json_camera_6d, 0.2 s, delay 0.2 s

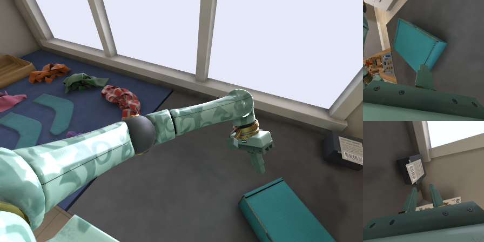R 609 139 523, 44 -28 86, 19 -90 -39, 31. L 237 146 535, 37 91 19, -45 -1 89, 0. Base. Head 25 46. Camera 630, 0 -70 -72
{"right": {"position": [0.609, 0.139, 0.523], "rotation": [-0.880, -0.332, 0.340, 0.190, -0.902, -0.388], "gripper": 0.031}, "left": {"position": [0.237, 0.146, 0.535], "rotation": [-0.812, 0.416, -0.409, -0.452, -0.007, 0.892], "gripper": 0.000}, "base": [0.000, 0.000, 0.000], "head": [0.429, 0.801]}

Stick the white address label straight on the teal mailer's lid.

{"right": {"position": [0.608, 0.139, 0.523], "rotation": [-0.880, -0.332, 0.340, 0.190, -0.902, -0.389], "gripper": 0.031}, "left": {"position": [0.237, 0.146, 0.534], "rotation": [-0.813, 0.416, -0.408, -0.452, -0.007, 0.892], "gripper": 0.000}, "base": [0.001, -0.003, 0.037], "head": [0.429, 0.801]}
